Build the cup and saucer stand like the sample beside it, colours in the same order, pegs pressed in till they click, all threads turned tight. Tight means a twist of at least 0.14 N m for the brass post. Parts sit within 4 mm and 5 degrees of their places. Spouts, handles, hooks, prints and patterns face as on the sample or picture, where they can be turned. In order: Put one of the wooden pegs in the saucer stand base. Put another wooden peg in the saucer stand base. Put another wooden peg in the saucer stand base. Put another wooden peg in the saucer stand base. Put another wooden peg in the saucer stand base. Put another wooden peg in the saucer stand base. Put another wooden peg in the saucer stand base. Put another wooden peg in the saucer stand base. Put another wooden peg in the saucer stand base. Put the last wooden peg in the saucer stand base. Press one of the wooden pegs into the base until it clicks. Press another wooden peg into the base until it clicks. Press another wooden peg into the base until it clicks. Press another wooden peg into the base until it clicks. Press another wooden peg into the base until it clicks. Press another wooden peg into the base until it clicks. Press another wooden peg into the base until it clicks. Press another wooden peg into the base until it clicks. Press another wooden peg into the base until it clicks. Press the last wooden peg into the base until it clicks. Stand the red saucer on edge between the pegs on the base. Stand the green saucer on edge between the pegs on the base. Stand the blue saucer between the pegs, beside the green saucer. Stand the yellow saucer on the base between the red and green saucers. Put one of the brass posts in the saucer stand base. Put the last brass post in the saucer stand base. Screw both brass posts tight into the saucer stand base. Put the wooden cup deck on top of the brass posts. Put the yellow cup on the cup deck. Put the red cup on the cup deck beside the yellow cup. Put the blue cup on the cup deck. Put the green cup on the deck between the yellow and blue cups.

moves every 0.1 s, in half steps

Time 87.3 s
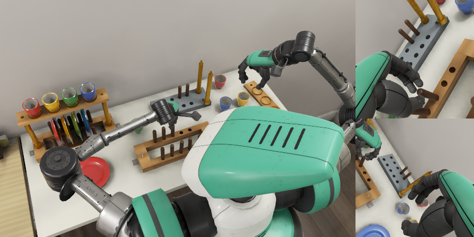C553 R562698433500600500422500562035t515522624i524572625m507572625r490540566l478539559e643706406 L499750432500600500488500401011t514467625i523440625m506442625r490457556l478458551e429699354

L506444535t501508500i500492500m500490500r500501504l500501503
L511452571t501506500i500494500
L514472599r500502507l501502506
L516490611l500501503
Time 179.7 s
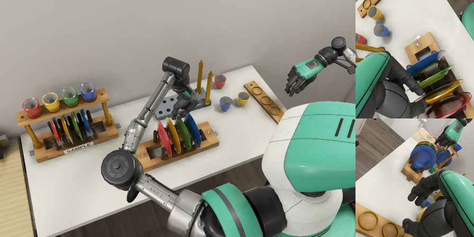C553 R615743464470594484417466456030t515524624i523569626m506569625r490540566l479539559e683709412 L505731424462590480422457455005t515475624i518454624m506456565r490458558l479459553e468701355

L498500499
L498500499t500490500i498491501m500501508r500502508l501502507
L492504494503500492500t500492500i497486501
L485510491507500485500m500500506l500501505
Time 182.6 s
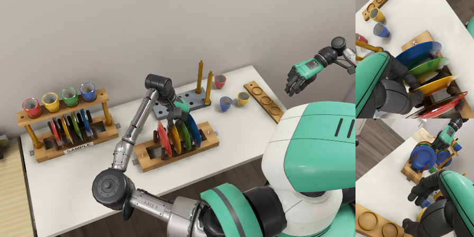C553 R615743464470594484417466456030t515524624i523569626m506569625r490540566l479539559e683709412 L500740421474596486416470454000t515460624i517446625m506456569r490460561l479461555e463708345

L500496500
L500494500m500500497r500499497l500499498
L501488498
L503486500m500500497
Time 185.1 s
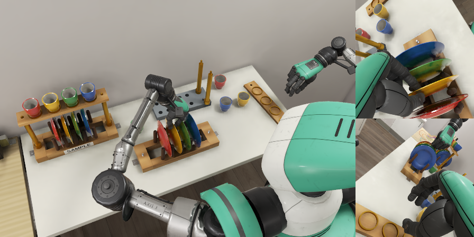C553 R615743464470594484417466456030t515524624i523569626m506569625r490540566l479539559e683709412 L499740421475596484419470449000t517464624i517446625m506456564r490458558l479459552e463708344

Lt500504501
L500500500t499502500r500500499
hold
Lt499500500
L501500498t499500500
hold
Lt499500500
hold
L500498500
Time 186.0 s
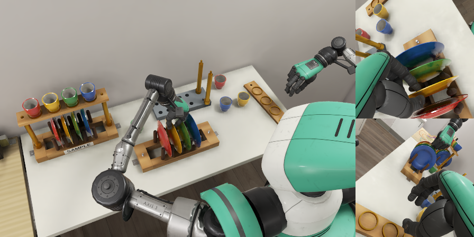C553 R615743464470594484417466456030t515524624i523569626m506569625r490540566l479539559e683709412 L500740421475596484419470449001t515467624i517446625m506456565r490458557l479459552e463708344

L502494501
L504486501
L508476503
L512464504
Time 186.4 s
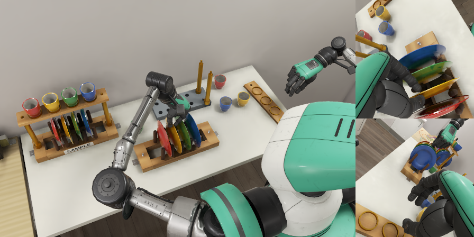C553 R615743464470594484417466456030t515524624i523569626m506569625r490540566l479539559e683709412 L501737422475596484420471448001t515467624i517446625m506456565r490458557l479459552e463707345

L515454507e507476518
L514458505
L508476503
L503494500
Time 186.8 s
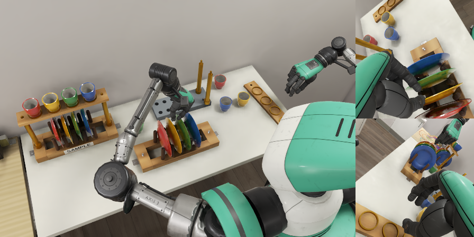C553 R615743464470594484417466456030t515524624i523569626m506569625r490540566l479539559e683708412 L503730423475596484419471449001t515467624i517446625m506456565r490458557l479459552e464704348

hold
hold
L500480500
L500464500
L500470500
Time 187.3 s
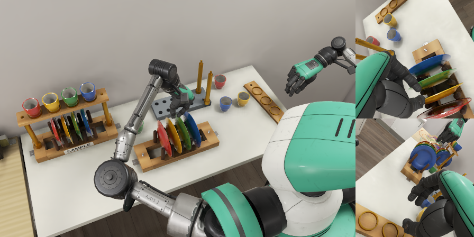C553 R615743464470594484417466456030t515524624i523569626m506569625r490540566l479539559e683708412 L503726423475596484419471448001t515467624i517446625m506456565r490458557l479459552e464702349

hold
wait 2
Lt500502500i500497501
Lt500511502i499485503m500504508r500500501
Lt500526503i501471504m498493538r500500502l500500501
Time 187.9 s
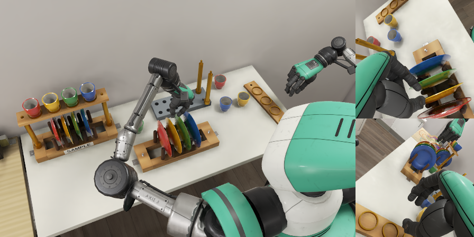C553 R615743464470594484417466456030t515524624i523569626m506569625r490540566l479539559e683708412 L503725423475596484419471449006t515470625i516441626m506457566r490458557l479459552e464702349

Lt500534500i505461500m498466556r500501504l500500503
Lt501533497i507465496m499442548l500501503
Lm500451522r500503504l501502505
Lt500511497m502474504r500502504l500501504
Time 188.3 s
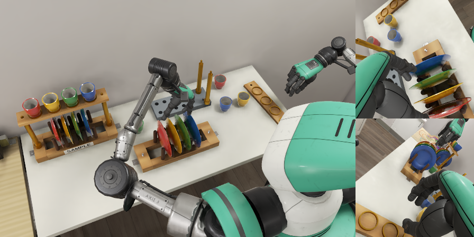C553 R615743464470594484417466456030t515524624i523569626m506569625r490540566l479539559e683708412 L503725423475596484419471449088t515508624i522401626m505408626r490459562l479460556e465702349

Li502493498m502485500l500501504
Lr500500502l500500502
Lt500497501i501499500m501501500r500499502
L513494520501498498500t500488501i500507500m500510499
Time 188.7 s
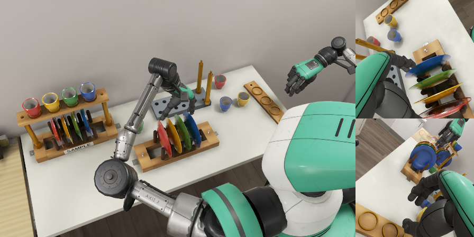C553 R615743464470594484417466456030t515524624i523569626m506569625r490540566l479539559e683708412 L503725423475596484419471449096t515511623i524395625m507396626r490460565l478461560e465702349

L529488548505498494500t500483501i500512500m500511499
L543482571506496492500i500511500m500511500
L549480583507496490500t500488500i500511500m500512500
L552480586507496490500t500487500i500513500m500512500
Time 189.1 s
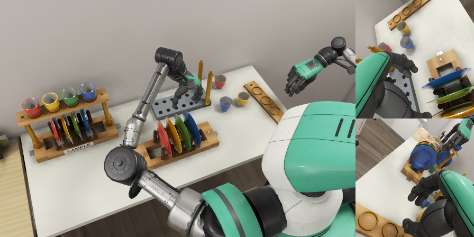C553 R615743464470594484417466456030t515524624i523569626m506569625r490540566l479539559e683708412 L511722436481597487419477446068t515494624i524410625m507411625r490460566l478461560e471701360

L552480586509496489500t500487500i500512500m500512500
L552480586509496489500t500489500i500512500m500512500e558480560
L550480586510496490500t500499500i500504500m500505500e560476554
L550480586510496490500t500497500i500503500r500500498l500500499
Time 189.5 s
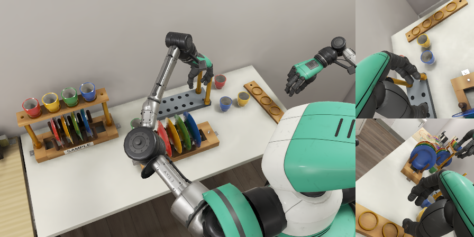C553 R615743464470594484417466455030t515524624i523569626m506569625r490540566l479539559e683709412 L522719454489599491419486443041t515481624i524424625m507425625r490460566l478461560e483697373

L551480587510496490500t499500500i500503500m500503500r500500499l501500500
L549492583510494490500t500497500i500505500m500505500r500500501
L547512577510494490500t500499500i500502500m500502500r500500501
L531536552509496492500t501495500i500502500m500501500r500500499l500500499
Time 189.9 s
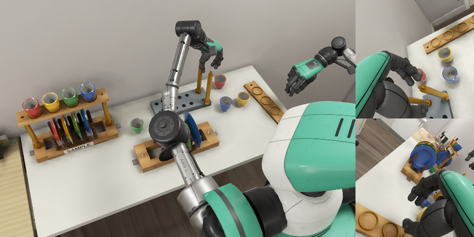C553 R615743464470594484417466455030t515524624i523569626m506569625r490540566l479539559e683709412 L532718472496600496421495439036t515479624i524428625m507428625r490460566l479461560e500693383

L512556524508498493500t500498500i500502500m500501500r500500499l499500500
L498550506506498495500t500498500m500502500l500500499
Lt500501500i500501500m500501500r500500501l500500501
Lt500499500
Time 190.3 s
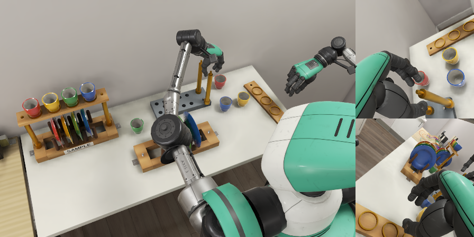C553 R615743464470594484417466456030t515524624i523569626m506569625r490540566l479539559e683709412 L534726475500600500421500438032t515477624i524430625m507429625r490460565l479461559e500699383

L503498500
hold
hold
L496522502t500497500i500504500m500504500
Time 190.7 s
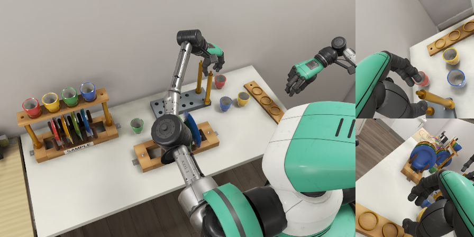C553 R615743464470594484417466456030t515524624i523569626m506569625r490540566l479539559e683709412 L534726475500600500421500438032t515476624i524430625m507429625r490460566l478461560e500699383

L494542501t500495500i500505500m500505500
L494544501i500505500m500505500
L499530502t500496500i500505500m500505500
L500516500t500496500i500505500m500505500
